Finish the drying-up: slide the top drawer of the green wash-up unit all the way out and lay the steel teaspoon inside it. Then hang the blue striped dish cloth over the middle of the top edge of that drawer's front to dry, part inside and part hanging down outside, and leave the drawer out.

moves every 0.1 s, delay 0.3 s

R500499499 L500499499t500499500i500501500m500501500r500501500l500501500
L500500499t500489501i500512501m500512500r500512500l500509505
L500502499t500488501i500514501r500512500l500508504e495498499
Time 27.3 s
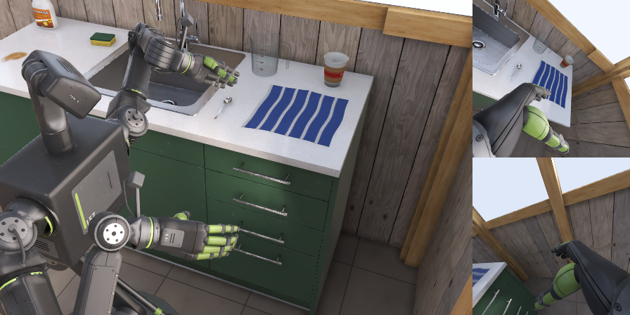C538 R491686423542554573588494454096t515488623i521606624m504606625r487607622l472604602e429716349 L503662538591538481497461408096t515512623i521394624m504394625r487393622l472396602e434660587

Lt500486501i500513500m500512500r500512500e493497499
R499500499 Lt500487500i500512500m500512500r500512500l501511503
Lt500489500i500505500m500512500r500512500l500506502
Lt500495500i500505500m500505500r500505500l500505501
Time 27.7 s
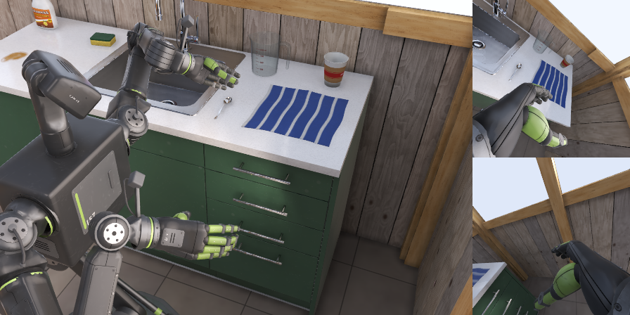C538 R492686423542554573588494454096t515488623i521606624m504606625r487607622l472604602e430716349 L503662538590538481497461408080t515501624i521407625m504405625r487404622l472404607e433659587

Lt500499500i500501500r500503500l499501499
Lt500490500i500507500m500502500l499500499
Lt499500500i500501500m500501500r500502500l499498498
L500498498t500488499i500507500m500505500l499497498
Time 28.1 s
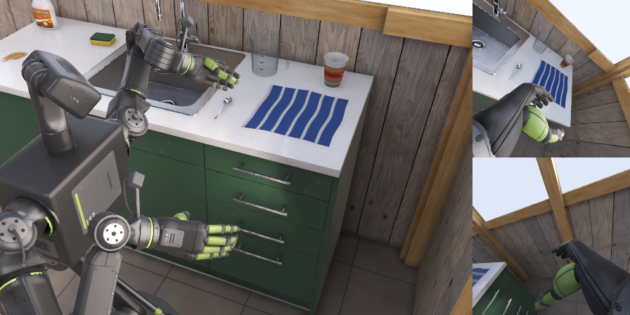C538 R491686423542554573588494454096t515488623i521606624m504606625r487607622l472604602e429716349 L503662538591538481497461408060t515490624i521416625m504415625r488415622l474417611e432659587

Lt500503500i500498500m500501500l499497499
Ll500499499
Li500497500
Lt500503500
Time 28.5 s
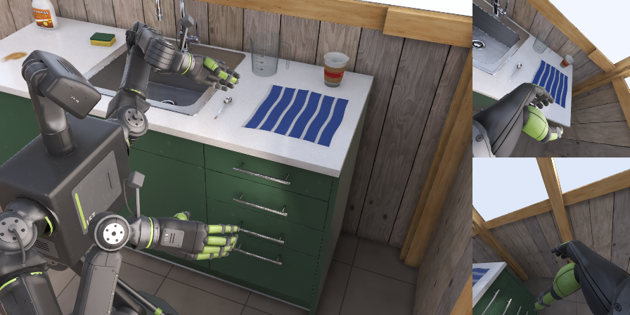C538 R491686423542554573588494454096t515488623i521606624m504606625r487607622l472604602e429716349 L503662537591538481497461408048t515483624i521421625m504418625r488417622l473416609e432659587

hold
L500501498500500501500
L501506496499501503500
L502511493497503506500e502501501
L503517491495505508500e502503500
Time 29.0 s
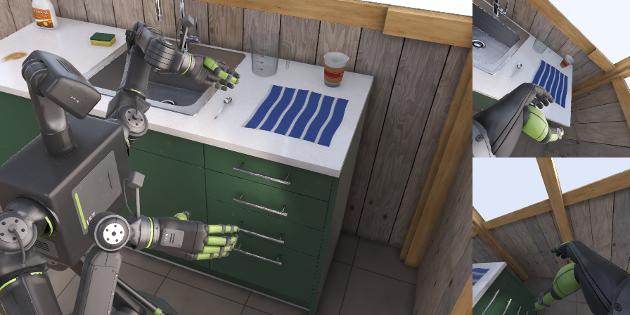C538 R491686423542554573588494454096t515488623i521606624m504606625r487607622l472604602e429716349 L503662537591538481497461408055t515488625i521418625m504418625r488417622l473416609e432658587

L503523488493505511500e503503502
L502528484491506514500e505503502
L501533481489507517500e506503501
L498536478486507519500e506504501
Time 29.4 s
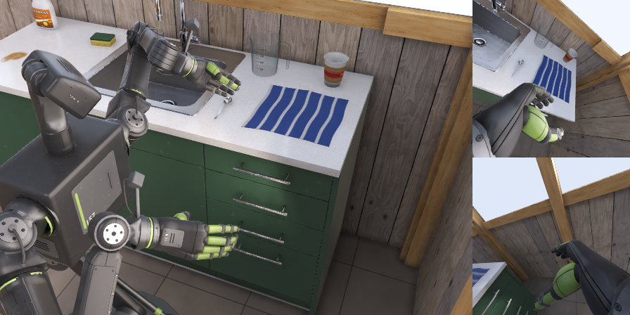C538 R491686423542554573588494454096t515488623i521606624m504606625r487607622l472604602e429716349 L504669534585545474497455411055t515488624i521418625m504418625r488417622l473415609e434659587

L494538474483507521500e507505501
L490538471481507523500e509506501
L487537468478506525500e510508501
L484534465475503527500e510508501
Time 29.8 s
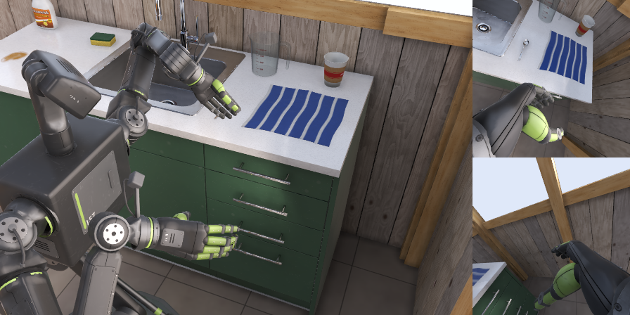C538 R491686423542554573588494454096t515488623i521606624m504606625r487607622l472604602e429716349 L504682526571558459501441419055t515488624i521418625m504418625r488417622l473415609e436660587

L482528463473500528500e510507500
L483522462471497529500e510508501
L486517462469493531500e511509501
L490511464469489532500e511510501
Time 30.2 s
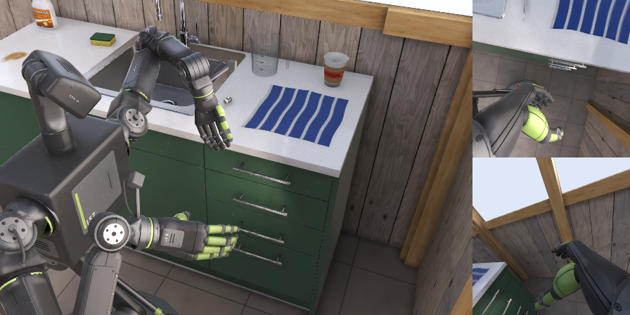C538 R491686423542555573588494454096t515488623i521606624m504606625r487607622l472604602e429716349 L498699512544560433521421443055t515488624i521418625m504418625r488417622l473415609e440663588

L498507468469484532500e511512500
L509506472471478533500e511511500
L521507477473473533500
L532509484475469532500
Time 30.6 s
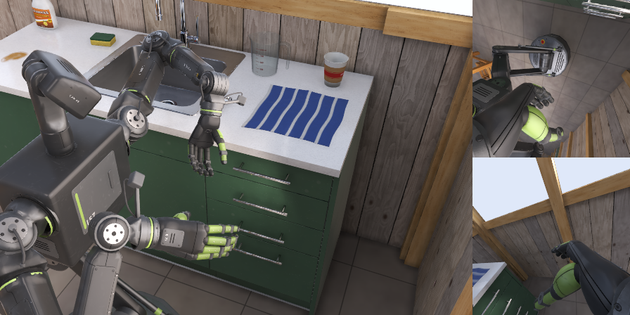C538 R491686423542554573588494454096t515488623i521606624m504606625r487607622l472604602e429716349 L492707493529536412567426492055t515488624i521418625m504418625r488417622l473415609e446668588

L543512491478465529500
L551515498482463524500
L555516504487463520500
L554515507492465516500
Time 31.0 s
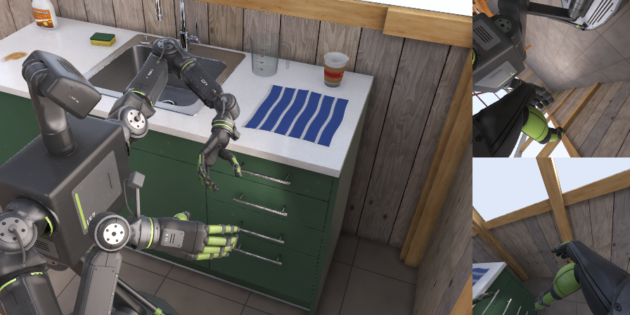C538 R491686423542554573588494454096t515488623i521606624m504606625r487607622l472604602e429716349 L501710485549521416584466541055t515488624i521418625m504418625r488417622l473415609e450673588

L550514509496467513500
L544513512499470512500
L537514513503473511500
L530515513506476511500
